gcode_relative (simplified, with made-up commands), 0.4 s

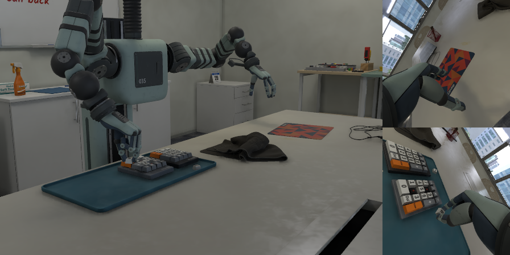R 454 -413 60, 0 1 -100, 87 49 0, 3, tips 13 29 105, 13 53 106, 6 37 56, -9 35 50. L 377 378 128, 1 0 -100, -100 8 -1, 77, tips 12 6 104, 17 -82 106, 4 -85 105, -11 -85 102. Base. Camera 1171 -1070 334, -61 77 -20, 78 62 -1

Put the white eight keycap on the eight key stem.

T1 G91 G1 X4.2 Y43.2 Z-5.3 A-0.1 B-0.1 C37.3 S0.0
T2 G91 G1 X0.0 Y0.0 Z0.0 A0.0 B0.0 C0.0 S76.9
